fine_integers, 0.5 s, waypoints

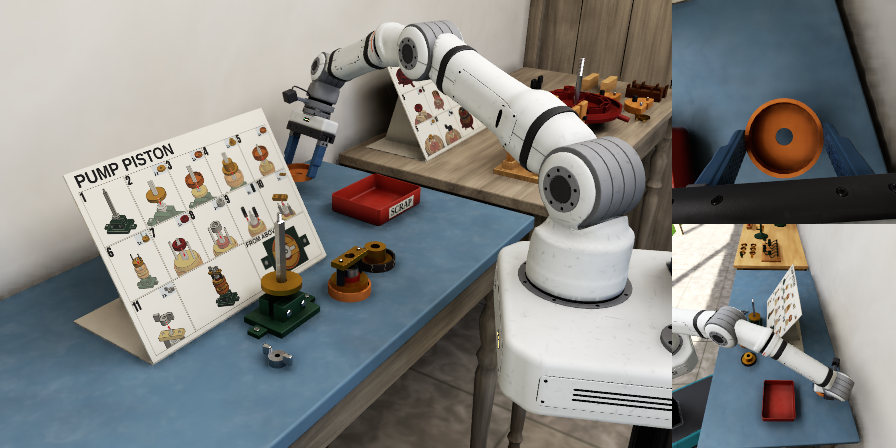R 591 -492 59, 25 34 -91, 81 -59 0, 74. Base. Camera 260 999 647, 15 -89 -43, -99 -17 0
59099,-49231,5910,-25788,-13037,-5733,7360,0,0,0

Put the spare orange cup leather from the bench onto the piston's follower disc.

56737,-45836,9000,-25697,-13203,-5808,6275,-74,-1,-10
